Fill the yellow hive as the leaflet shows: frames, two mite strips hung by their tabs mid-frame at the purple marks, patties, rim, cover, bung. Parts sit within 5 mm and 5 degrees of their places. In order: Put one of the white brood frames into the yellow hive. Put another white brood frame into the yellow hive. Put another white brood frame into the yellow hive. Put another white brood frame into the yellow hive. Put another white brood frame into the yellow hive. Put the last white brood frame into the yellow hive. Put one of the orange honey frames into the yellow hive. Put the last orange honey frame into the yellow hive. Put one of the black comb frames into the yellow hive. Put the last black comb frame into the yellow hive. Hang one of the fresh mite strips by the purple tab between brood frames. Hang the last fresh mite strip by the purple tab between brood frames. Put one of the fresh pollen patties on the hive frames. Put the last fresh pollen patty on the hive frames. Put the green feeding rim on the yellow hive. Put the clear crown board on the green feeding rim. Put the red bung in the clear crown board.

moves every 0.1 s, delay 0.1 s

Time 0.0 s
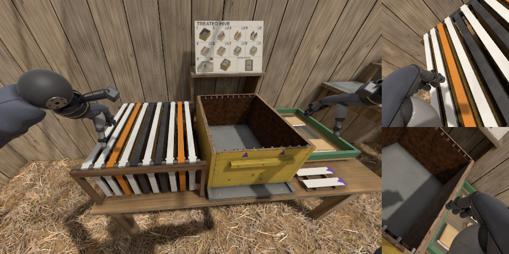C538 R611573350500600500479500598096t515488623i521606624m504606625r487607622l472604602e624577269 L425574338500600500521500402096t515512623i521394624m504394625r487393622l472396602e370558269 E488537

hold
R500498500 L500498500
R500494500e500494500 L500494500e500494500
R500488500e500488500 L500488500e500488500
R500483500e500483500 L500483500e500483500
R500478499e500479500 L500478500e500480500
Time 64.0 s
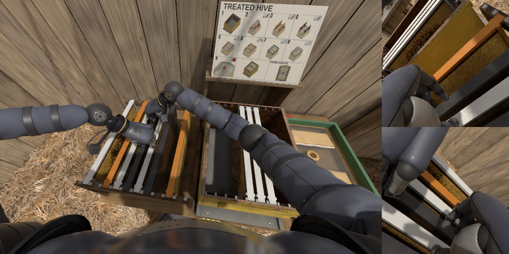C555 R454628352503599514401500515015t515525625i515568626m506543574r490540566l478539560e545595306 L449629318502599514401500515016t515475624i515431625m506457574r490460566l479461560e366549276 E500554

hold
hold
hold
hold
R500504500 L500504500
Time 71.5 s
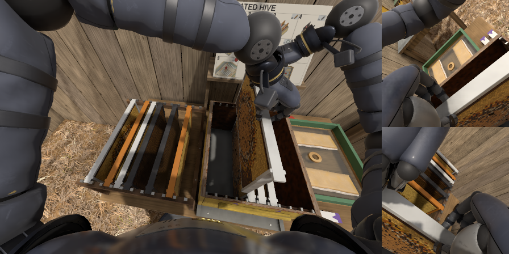C555 R551574345502599514401500515008t514531624i516563625m506545563r489543556l478542551e612570286 L546574311501599513401499515009t515469624i515436624m506455563r490458556l478458551e444507306 E500554

R499500497499501500500 L497500498500501500500
R499506497499502500500 L496504498499502500500
R499514497 L496513498
R499522498 L497521499
R499528498 L499529499e503517509
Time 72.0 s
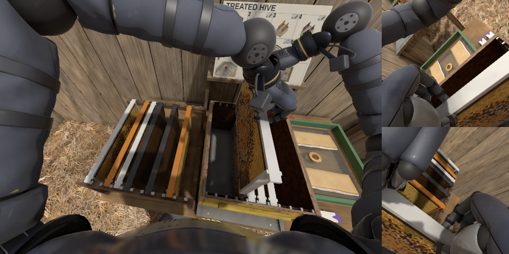C555 R551578345502599512401500517008t514531624i515564625m506545563r489543556l478542551e613572285 L545577310502599512401500517009t515469624i515436624m506455563r490458556l478458551e444510307 E500554

R500534498 L500534498e503527513
R499540498 L499541498e502537516
R500546498t507540479 L499545499e501544516
R500548498500500500500 L500548498e501552515
R500549498 L500548498e500558512
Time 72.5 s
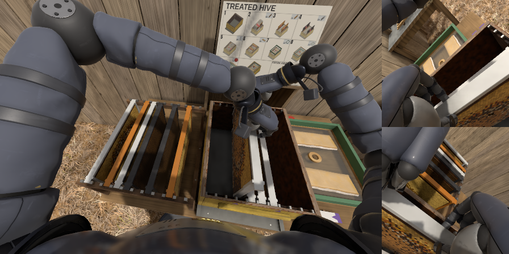C555 R551599345502599512401500517008t514531623i515564625m506545563r489543556l478542551e615580277 L545599310502599512401499517009t515469624i515436624m506455563r490458556l478458551e445526314 E500554

R500547498 L500546499e497560508
R500545498e500508492 L500544499e497562503
R499537498e499511491 L500537498e498552499
R500529497 L499529498e501534497
R499518497 L500517498e501518498
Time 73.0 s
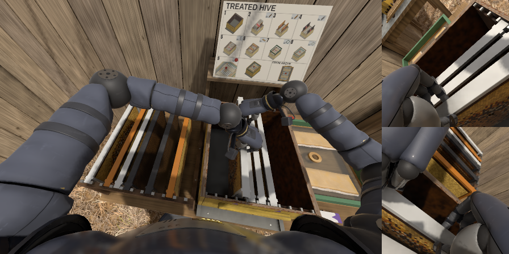C555 R552625344502599512401500517008t515530624i515563625m506545563r489543556l478542551e615588271 L546625310501599512401499517009t515469624i515436624m506455563r490458556l478458551e444558318 E500554

R500509498 L500509498e500513498
R499502498 L500503499e499507499
Le500500500
hold
hold
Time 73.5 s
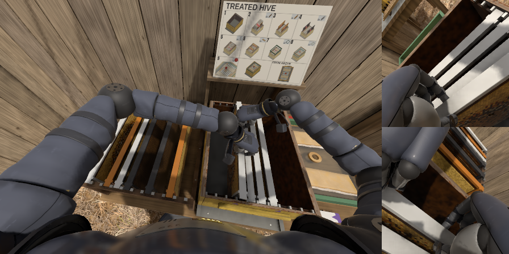C555 R552632344502599512401500517008t515531623i515564625m506545563r489543556l478542551e614590270 L546631310502599512401499517009t515469624i515436624m506455563r490458556l478458551e444565317 E500554

R499499498 L500499499
R498503498500499500500 L500503499500499500500
R498507498 L500506499
R499508498 L500507499e499513497
R499508498 L499508499e498517496
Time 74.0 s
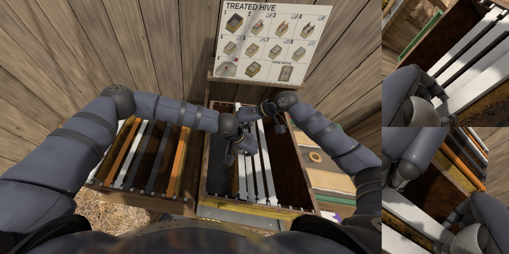C555 R552634345502599512401500516008t515531623i515564625m506545563r489543556l478542551e614591269 L546634310501599512401499516009t515469624i515436624m506455563r490458556l478458551e445566317 E500554

R499506498 L499507499e498516496
R498505498 L499505499e500509498
R499504498 L500503499e500504499
R500504498 L500502499e501501500
Le501500500
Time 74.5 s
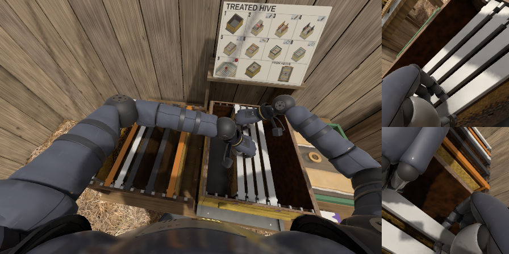C555 R552638345503599513401500517008t514531623i515564625m506545563r489543556l478542551e613592270 L546638311502599513401500516009t515469624i515436624m506455563r490458556l478458551e444573316 E500554

hold
hold
R500507499t505530487i506468485 L500504499t503469487i506530486r500499500
R500507499499499501500t502511497i502488497 Lt501489497i502511497
R500503499t500499500i500501500 Lt500501500i500499500r500501500
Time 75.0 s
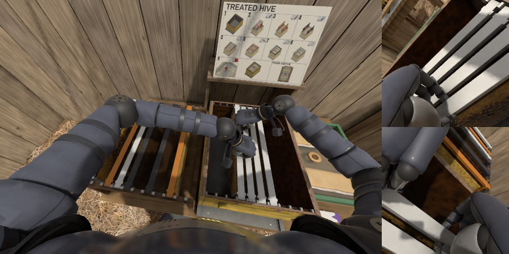C555 R552639345503599513401501516008t515531623i515564625m506545563r489543556l478542551e613593270 L546639310502599513401500516009t515469624i515437624m506455563r490458556l478458551e444573315 E500554

Rt500498500i500502500 Lt500502500i500497500r500501500
Rt500497500i500504500 Li500497500
Rt500498499
Ri499500500 Lt500501500
Ri500498500
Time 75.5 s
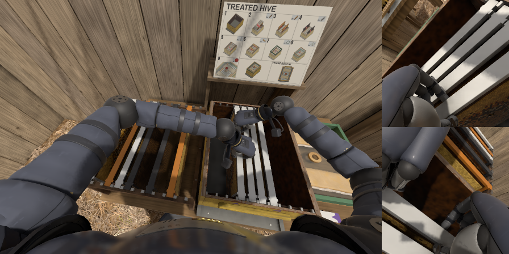C555 R552639345503599512401501516013t514528624i515568625m506545563r489543556l478542551e613593270 L546639310502599512401500516012t515472624i515435624m506455563r490458556l478458551e445574315 E500554

R502500499t501498499 L501500500i500498500
R503495499 L501495500i500497500
R502487500 L501487500
R499477502500501500500 L497477502i500498499
R491473504500502500500t500497501m500500502r500499501l500499501 L489474505500501500500t500502500m500500501r500500501l500500501
R479481511500503500500i500501500m500499506r500499502l501497503 L475481512500503500500t500503500i500501500m500501505r500500503l500501503
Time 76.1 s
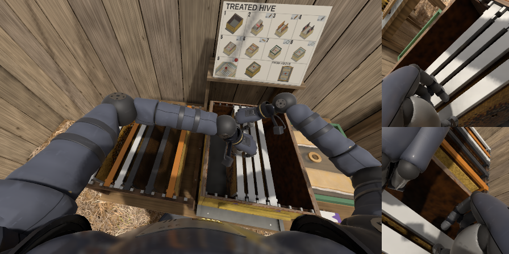C555 R551634345502599512401500516014t515526623i515566625m506545563r489543556l478542551e613591271 L545634311502599512401500516014t515472624i515432624m506455563r490458556l478458551e443571316 E500554

R468491517500505500500t500499501i499502500m500499504r500498506l501497504 L463491518500505500500i500501501m500500506r500501503l501503504e464489502
R463498521500506500500i500502500m500499507r500499504l501499505 L456498522500506500500m500500506r500501506l500501504e458493499
R462499521501506500500r500499507 L454499523500506500500i500500501m500500503l500500502e457497496
R461499520501506500500m500500505l501499503 L454500522499507500500m500500502r500500504l500500502e460498494
R461499520501507500500r500499503l501499502 L454500523499507501500m500500502e463500492
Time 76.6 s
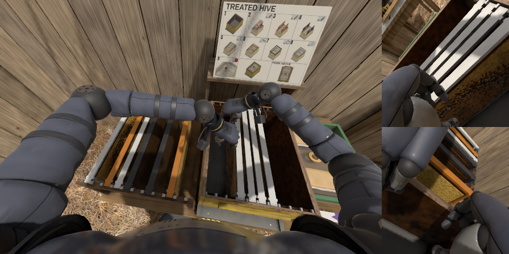C555 R536629353503599512403500525016t514525624i515568625m506543571r490541562l478539556e604594282 L527629320503599513403500524016t515475624i515432625m506455570r490460563l478460555e425566316 E500554

R462499521501507500500m500501502r500500501l500500502 L454500524500507500500t500500501r500500502l501500502e465502490
R462500521501506500500r500500501 L454500523500506500500m500500502
R462500521501506500500 L454500523500506500500r500500502l500500502
R461499520500507500500 L454500523500507501500m500500502
R461499520500507500500 L454501524500507501500
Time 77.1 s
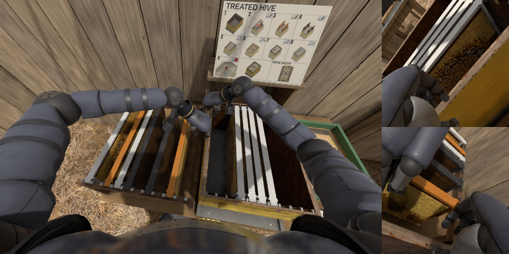C555 R515629365505599512407500536016t514525624i516568625m507544574r490540566l478539559e587596295 L502628332505599512407500536016t515475625i515432625m507456573r490459566l479460558e405567310 E500554

R462499520501506500500 L455500524500506500500m500501501l501501501
R462500520501506500500 L454500524500506500500e482498490
R461500520501506500500 L454500523501507500500e485496492
R461499520501506500500 L455500524501507501500
R462500520501507500500 L455500524500506501500
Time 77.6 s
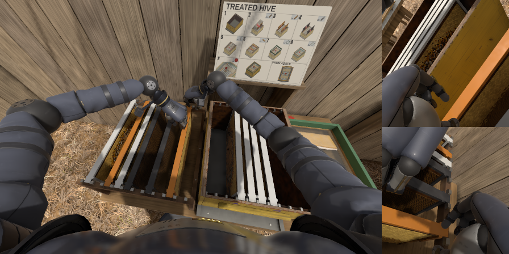C555 R494629376507599511412501547016t514525624i516568625m507544574r490540566l478539559e566594305 L477628345507599512412500547016t515475625i515432625m507457574r491459566l479461560e395568304 E500554

R463499519501507500500 L457500523500506500500
R466499517502505500500 L461501521500506500500
R475500513501504500500 L471500516500504501500
R485500508501503500500 L482499510500502501500e501495502
R494500504 L492499504
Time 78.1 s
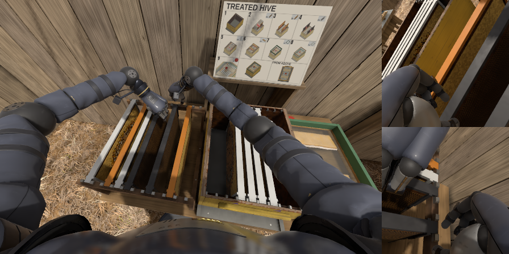C555 R476629385508599511417501556016t514525624i516568625m507544574r490540566l478539559e546588310 L456629356508599511417500556016t515475625i515432625m507457574r491459567l479461560e393568303 E500554

hold
hold
hold
B500500501
B500500509
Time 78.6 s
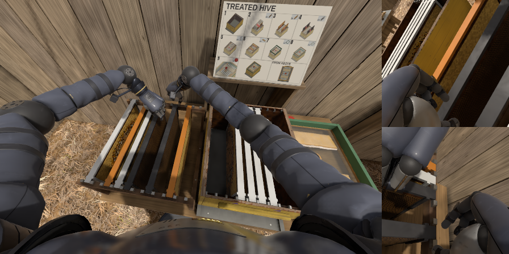C555 R474629386508599511418500557016t514525624i516568625m507544574r490540566l478539559e544587310 L454628357508599511417500556016t515475625i515432625m507457574r491459567l479461560e392567303 E500554

B500500522
R498499499 L499500500 B500500538
B500500552
R497499499 L497500499 B500500562
B500500569
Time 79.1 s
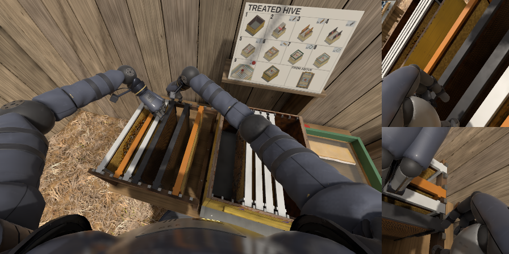C555 R474629386508599511418500557016t514525624i516568625m507544574r490540566l478539559e546588309 L453629357507599511417500556016t515475625i515432625m507457574r491459567l479461560e394567305 E500554

B500500571
B500500570
R500500500 B500500565
B500500556
B500500544
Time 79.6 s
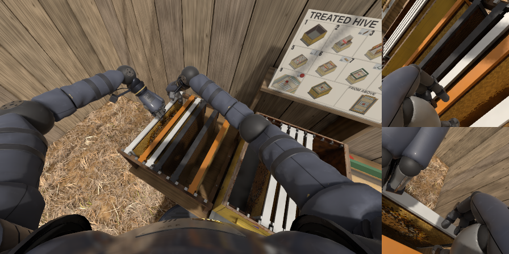C555 R474629386508599511418500557016t514525624i516568625m507544574r490540566l478539559e546587309 L453629357508599511417500556016t515475625i515432625m507457574r491459567l479461560e394567305 E500554

B500500529
R503500500 L502500500 B500500514
R504500500 L503500501
R503500500
hold
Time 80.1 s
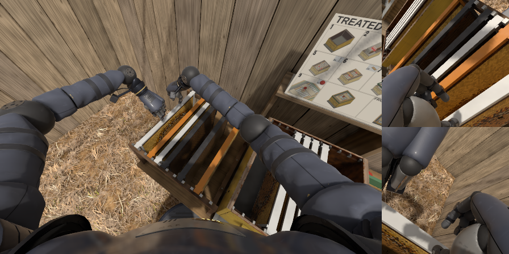C555 R474629386508599512418500557016t514525624i516568625m507544574r490540566l478539559e544588310 L454629357508599511417500556016t515475625i515432625m507457574r491459567l479461560e392567303 E500554

hold
hold
R500504500 L500504500
R501508500 L501509500
R500514499 L501515500
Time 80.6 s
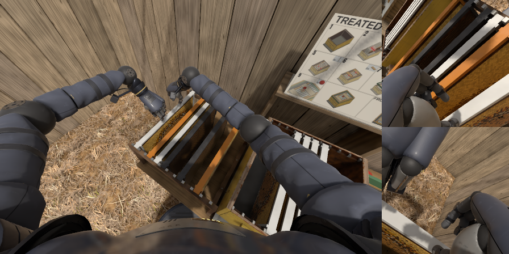C555 R474630386508599511418500557016t514525624i516568625m507544574r490540566l478539559e544588310 L454630357507599511417500556016t515475625i515432625m507457574r491459567l479461560e393567303 E500554

R499517499e500503498 L500518500
R499516499e502500500 L500517500
R501511500e502499501 L500512500
R501505500 L500505500
L500501500
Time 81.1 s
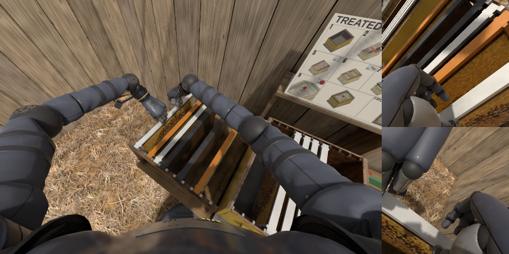C555 R474637386508599511418500557016t514525624i516568625m507544574r490540566l478539559e544589309 L454638357508599511417500556016t515475625i515432625m507457574r491459567l479461560e394571303 E500554

hold
L500500500
R500501500 L500501500
R500506501 L500505500
R500510501e498499501 L500509500
R500512501e499498501 L500511500
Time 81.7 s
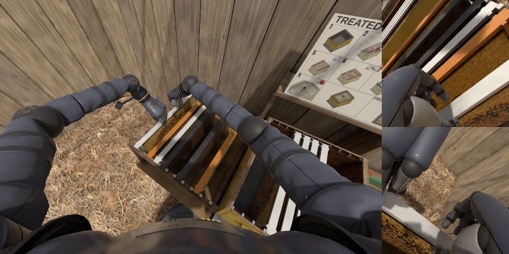C555 R474639386508599511418500557016t514525624i516568625m507544574r490540566l478539559e544589309 L454639358508599511417500556016t515475625i515432625m507457574r491459567l479461560e395572303 E500554

R500511501e499498501 L501511499
R500507500 L501507499
R500502500
hold
hold
Rt500503500i499497500 Lt501494500i500504500
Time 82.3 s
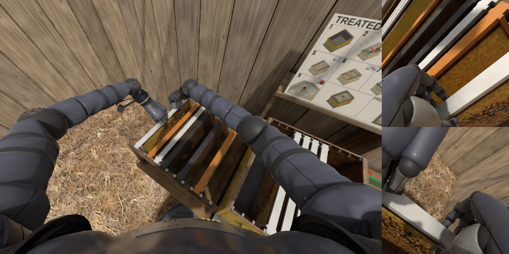C555 R474643386508599511418500557016t514525624i516568625m507544574r490540566l478539559e543589309 L454643357507599511417500556016t515475625i515432625m507457574r491459567l479461560e396574303 E500554

Lt500494500i500505500
Rt501503500i500496500 Lt500494500i500505500
Rt500503501i500501500 Lt501492498i501507498r500500499
Ri500501500 Lt503475491i504524491m500500498r499500497l500499498
Rt500499500i500499500 Lt505460481i507537481m500500497l500500497
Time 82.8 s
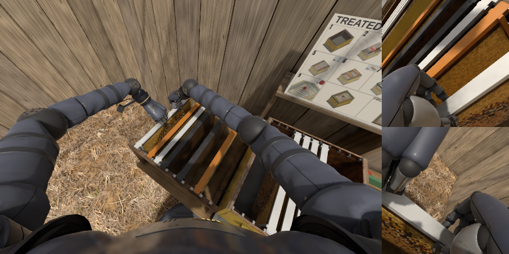C555 R474643386508599511418500557012t515528624i515567625m507544574r490540566l478539559e543589309 L454643357507599511417500556010t515471625i515435625m507457574r490459566l479461559e396574303 E500554

Rt502515495i503482495m500500499r500500499l501500499 Lt506457476i508541476m500500497r500500497l501500497
Rt504531487i506467486m500500497r500500497l501500497 Lt506456476i509542476m500500497r500500497l501499497
Rt505541479i508459477 Lm500500497r500500497l501499498
Rm500500497r500500497l501501497 Lm500500497r500500497l500500498
Rt505541478i508460477m500500497r500500497 Lm500500497r500500497l500500498
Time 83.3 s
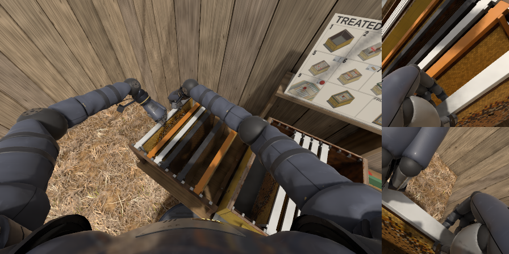C555 R474643386508599511418500557008t515531624i515564625m507544571r490540563l479539556e543589309 L454643357508599511417500556007t515469624i515436625m507456569r490460561l479460555e396574303 E500554

Rm500500497l501501498
Rt505540479i508459477m500500497r500500497l500500498 Lm500500497r500499497l500499498
R500498500 L501498499
R500495500m500500497r500501497l500500498 L501495499m500500497
R500490500 L501490500t506457477m500499498r500499499l500499499
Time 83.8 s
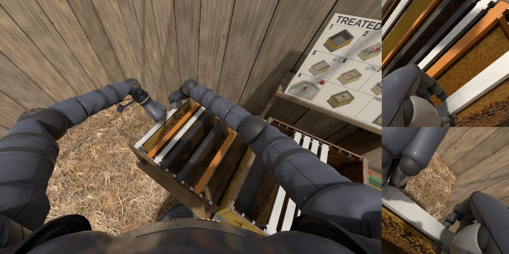C555 R474643386508599511418500557008t515531624i516564625m507544567r490540559l479540553e544589309 L454643357507599511417500556008t515469624i515436625m507456565r490459557l479459552e396574303 E500554

R500482500m500500497r500501498l500501498 L501482500
R500472499 L501472499
R499460498 L501461498r499499499
R500454498m500501499r500501499l500501500 L500454498e492478502
R500449498 L500449499e492476501
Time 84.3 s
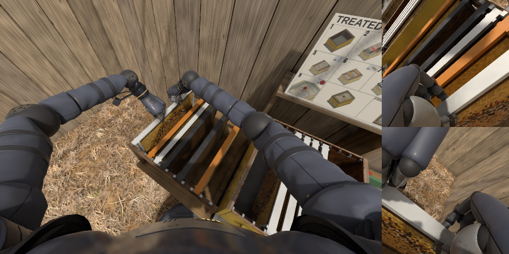C555 R474631386508599511418500557008t515531624i516564625m507544564r490541557l478541551e546586310 L454631357508599511417500557008t515469624i515436625m507455563r490458556l478458551e394570303 E500554

R500447498 L501446499e494476501
R500443498 L501444499e495476500
R500443498 L501444498e497476501
R500444498 L501444498e500476503
R500445498 L501444499e501477502
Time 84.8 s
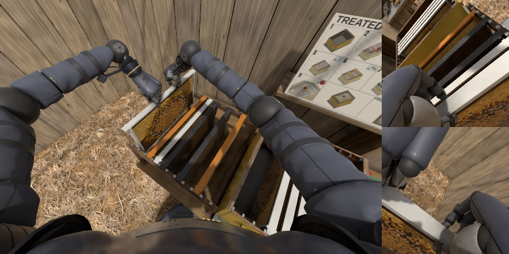C555 R474604386508599511418500557008t515531624i516564625m507545563r490542556l478542551e548574315 L454604357508599511417500556008t515469624i515436625m507455563r490458556l478458551e390557303 E500554

R500446498 L501446499
R501448496 L502449497
R504457490500498500500 L507458490500498500500e499481498
R508467484500496500500e512488502 L513467482500496500500e494484496
R514478475500494500500e523498500 L521478472500494500500e490490493
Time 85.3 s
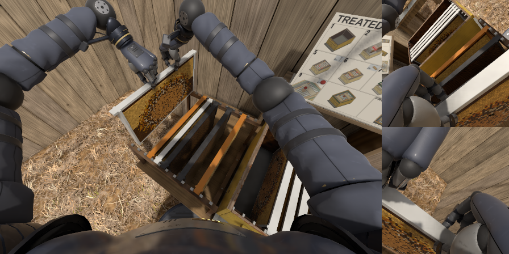C555 R475579384508599512417500555008t515531624i516564625m507545563r490542556l478542551e547561318 L456579355507599511416500555008t515469624i515436625m507455563r490458556l478458551e391546303 E500554

R520485467500493500500e531506498 L529485464500492500500e488493491
R522492462499491500500e533512496 L533491458500491500500e488495491
R522493461499490500500e531511495 L534492457501491500500e490494492
R519493465500492499500e526509495 L529494462500491499500e493494495
R515493472500494499500e520506495 L523495470500493499500e497495497
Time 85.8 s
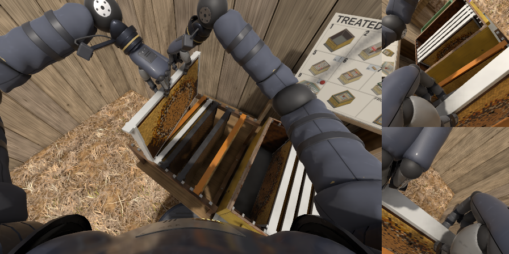C555 R485575367506599513410500543008t514531624i515564625m507545563r490542556l478542551e562565316 L471574336505599513410499543008t516469624i515436625m507455563r490458556l478458551e385542299 E500554

R509495481499495500500e513503497 L515496480500495499500e499496499
R505496488499497500500 L509497488e499498499
R503496494 L504497495500498500500e500499500
R501496497t507540479r499501499 Lt504458477i509543475r500499500e500498500
hold
